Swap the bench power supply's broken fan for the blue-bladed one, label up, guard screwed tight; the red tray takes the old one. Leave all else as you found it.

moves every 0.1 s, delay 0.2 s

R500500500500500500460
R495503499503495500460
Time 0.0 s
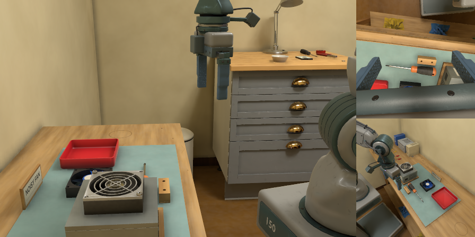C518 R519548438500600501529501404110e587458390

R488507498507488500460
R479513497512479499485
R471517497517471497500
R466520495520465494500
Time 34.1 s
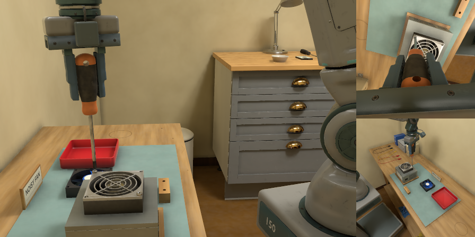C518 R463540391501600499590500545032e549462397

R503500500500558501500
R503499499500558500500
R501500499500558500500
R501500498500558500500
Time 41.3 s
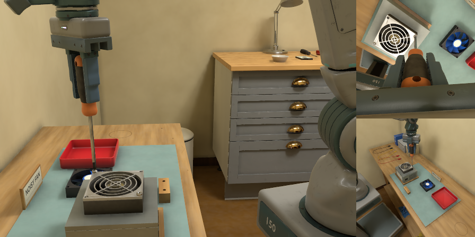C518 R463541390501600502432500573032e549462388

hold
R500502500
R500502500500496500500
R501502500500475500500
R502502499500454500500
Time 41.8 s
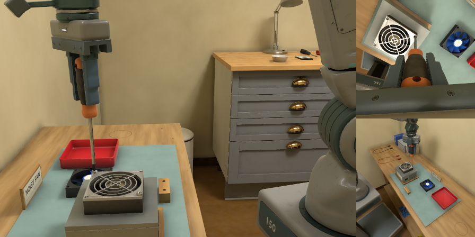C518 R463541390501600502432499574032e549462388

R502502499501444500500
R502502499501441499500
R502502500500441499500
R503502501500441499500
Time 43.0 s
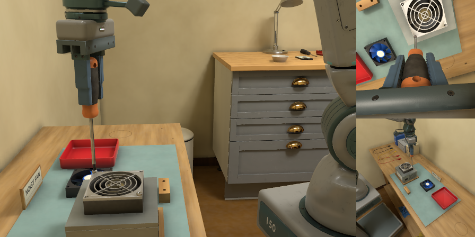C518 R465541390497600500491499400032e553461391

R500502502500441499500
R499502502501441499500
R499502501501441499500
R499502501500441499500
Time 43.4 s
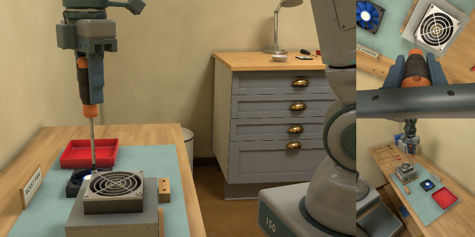C518 R465541391498600498570500429032e552461394

R499502501500441499500
R498502500500441499500
R499502500501441499500
R499502499500445499500e495503510
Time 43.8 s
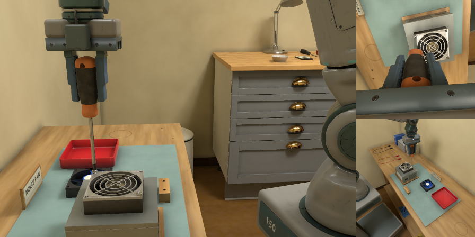C518 R464541391500600498600500507032e550462396

R500498500500466499500
R500495501500491499500
R502495501501521500500
R502498500501545500500
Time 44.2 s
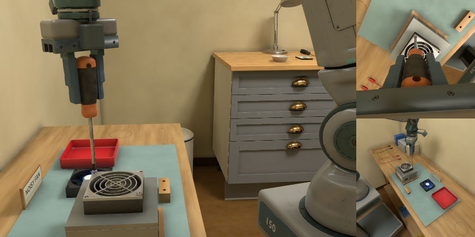C518 R463540391501600499570500571032e549463399

R502499500500555500500
R502499501500557501500
R502499501500558501500
R503500500500558500500
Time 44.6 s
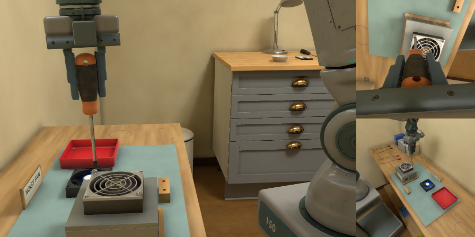C518 R464539391501600499597499525032e550462397

R502500499500558500500
R501500499500558500500
R501500498500557500500
R501500498500557500500
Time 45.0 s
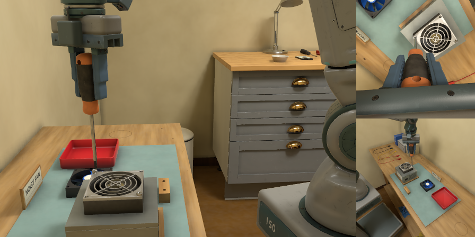C518 R465539391500600498587500451032e552461394

R501499498500558500500
R501499498500558501500
R500500498501558500500
R499500498500558500500
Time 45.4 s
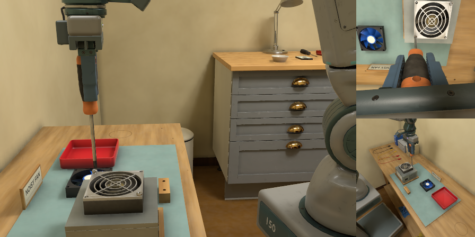C518 R465539390498600499508500400032e552461392

R498500498500558500500
R498500499500557501500
R498500499500557501500
R498499499500558500500
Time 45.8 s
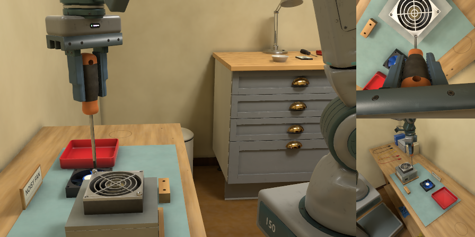C518 R465539389499600501429500430032e552461390

R498499500500558500500
R497500501501558501500e496501501
R498500501500558500500
R498500502500554500500
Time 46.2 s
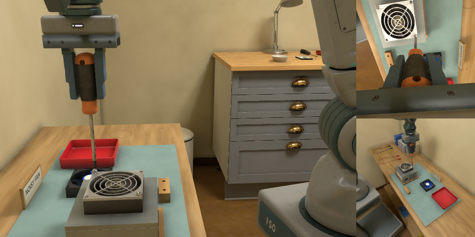C518 R464539389500600502400500509032e550461389

R499504501500533500500
R500506500500512500500
R500505500
hold
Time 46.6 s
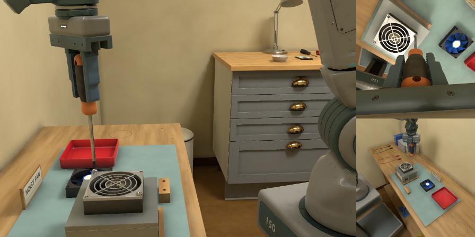C518 R463540390501600502431499572032e549462389

R500502500
hold
R500502500500496500500
R501502500500475500500
R502502500500454500500
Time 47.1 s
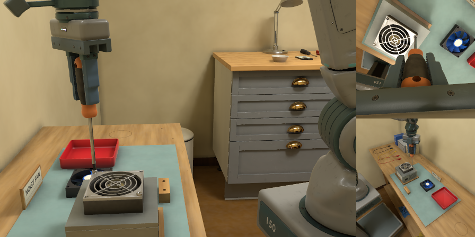C518 R463541390501600502432500574032e548462389

R502502500500444500500
R502502500501441499500
R502502500501441499500
R503502501500441499500
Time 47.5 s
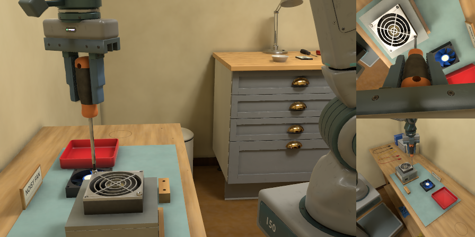C518 R464541389500600502404499526032e550461389

R503502501500441499500
R503502502500441499500
R502502502501441499500
R502502502501441499500
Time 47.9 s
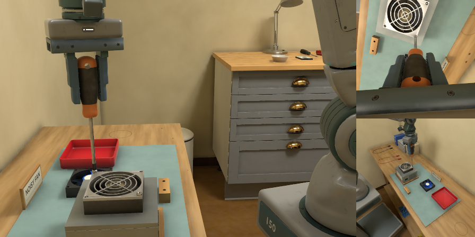C518 R464541389498600502418499443032e552461390

R501502503501441499500
R501502503501441498500
R500502503501441498500e497502508
R500502503501441499500
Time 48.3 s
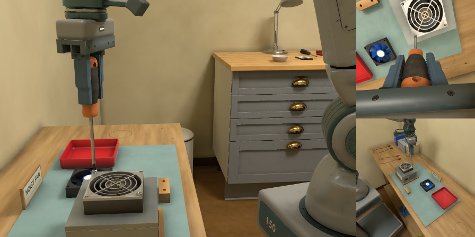C518 R465541390497600500491499400032e553461391

R500502503500442499500
R499502502501442499500
R499502501501441499500
R499502501500441499500
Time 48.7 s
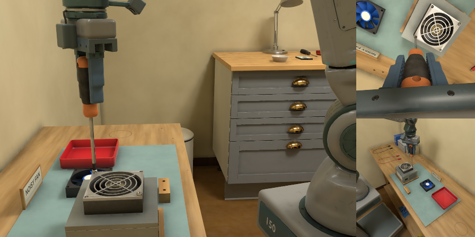C518 R465541391498600498570500428032e552461394

R499502501500441499500
R498502500501441499500
R498502500501441499500e494503511
R499501500500445499500
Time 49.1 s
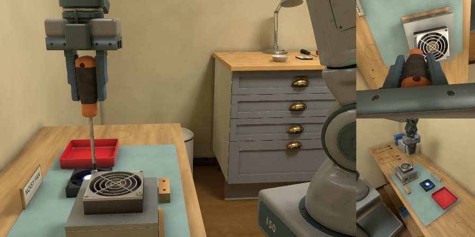C518 R464540391500600498600500507032e550462396

R500498501500465499500
R501495500501491499500
R501495500501521500500
R501497501500545500500
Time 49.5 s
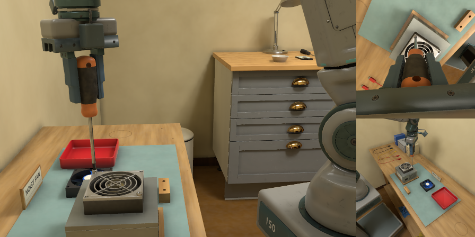C518 R463540391501600498570500571032e549463399

R502499501500556500500
R502499501500557501500
R503500500500557501500
R503500499500558500500
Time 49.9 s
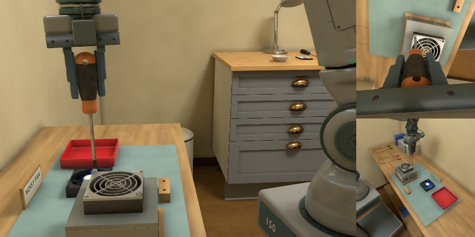C518 R464539391501600498594499535032e550462397

R502500499500558500500
R501500499500557500500
R501499498500557500500
R501499498500558500500
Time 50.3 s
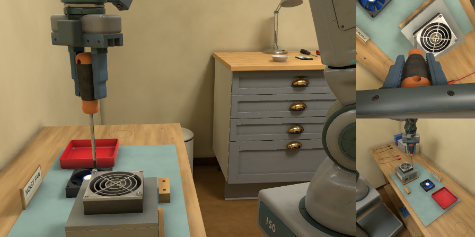C518 R465539391499600498587500451032e552461394

R501500498500558500500
R500500498500558500500
R500500498501558500500
R499500498501558500500
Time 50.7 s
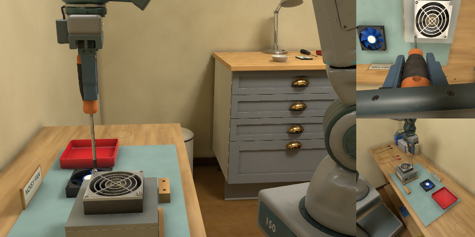C518 R465539391498600499519500402032e553461392

R499500498500557501500
R498500499500557501500
R498499499500558501500
R498499499500558500500
